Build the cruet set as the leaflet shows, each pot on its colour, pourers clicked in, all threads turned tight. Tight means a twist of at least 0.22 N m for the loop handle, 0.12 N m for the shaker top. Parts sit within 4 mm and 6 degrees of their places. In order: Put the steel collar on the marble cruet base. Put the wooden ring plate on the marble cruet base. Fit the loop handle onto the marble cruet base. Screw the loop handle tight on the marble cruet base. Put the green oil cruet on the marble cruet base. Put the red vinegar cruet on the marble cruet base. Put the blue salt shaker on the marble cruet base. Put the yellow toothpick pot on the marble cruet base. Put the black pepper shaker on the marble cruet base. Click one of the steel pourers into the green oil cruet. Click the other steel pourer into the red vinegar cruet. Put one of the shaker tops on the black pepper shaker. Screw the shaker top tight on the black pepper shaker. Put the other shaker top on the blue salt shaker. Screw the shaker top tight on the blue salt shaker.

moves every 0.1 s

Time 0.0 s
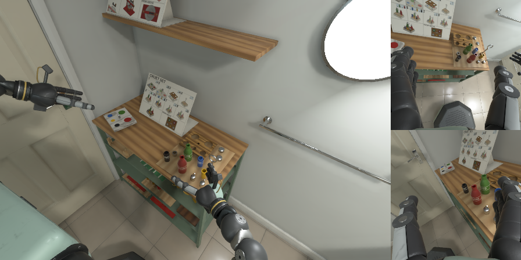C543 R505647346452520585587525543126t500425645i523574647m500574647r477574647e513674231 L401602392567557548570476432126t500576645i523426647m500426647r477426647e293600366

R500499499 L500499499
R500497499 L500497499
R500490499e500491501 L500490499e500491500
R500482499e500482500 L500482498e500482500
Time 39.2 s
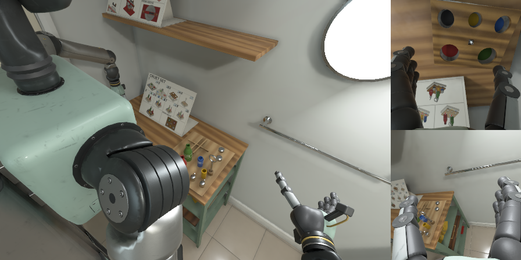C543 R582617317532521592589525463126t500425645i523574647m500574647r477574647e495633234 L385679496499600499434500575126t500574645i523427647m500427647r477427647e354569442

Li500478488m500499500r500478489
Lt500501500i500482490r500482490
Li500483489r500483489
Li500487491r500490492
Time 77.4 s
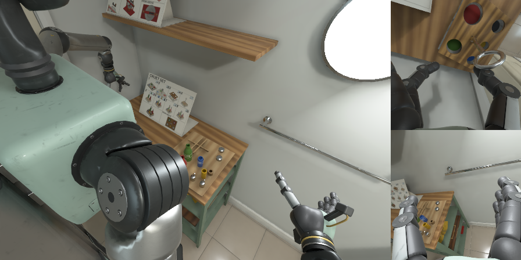C543 R582617317532521592589525463126t500425645i523574647m500574647r477574647e494633235 L377666513500600500460499408056t500539645i523398629m500465646r477400631e363566446

L523499489500499500500
L514499477t500497500
L502499471
L488499473
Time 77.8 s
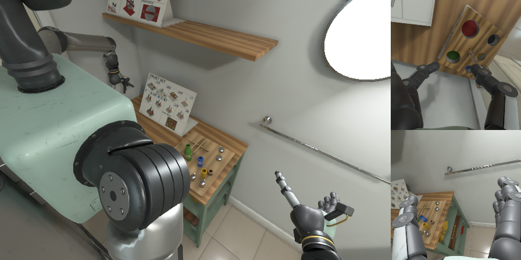C543 R582617317532521592589525463126t500425645i523574647m500574647r477574647e494633235 L384666507500600499460499408051t500534645i523398629m500465646r477400631e358565444

L478499481500499500500t500502500
L472500494t500503501
L473500508500499500500t500504501
L481500519t500504501
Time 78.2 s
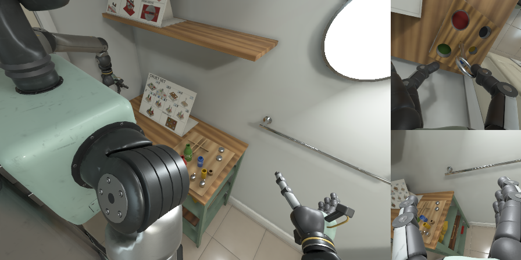C543 R582617316532521592589525463126t500425645i523574647m500574647r477574647e494633235 L375666504500600500461500408052t500535645i523398629m500465646r477400631e352566441

L494500524t500503500
L509500522
L520499515
L525499503501499500500e517496506
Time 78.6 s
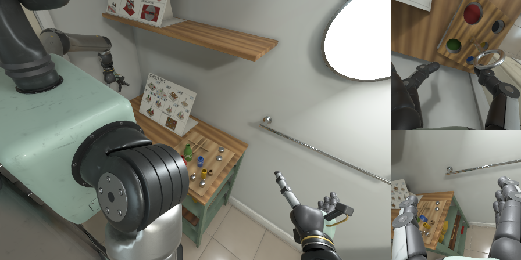C543 R582617317532521592589525463126t500425645i523574647m500574647r477574647e495633235 L376667513500600499462499408058t500540645i523398629m500465646r477400631e363567446

Re500500500 L524498491t500497499e502494501
L517498478t500497499
L504500471t500498500
L490499473500499500500
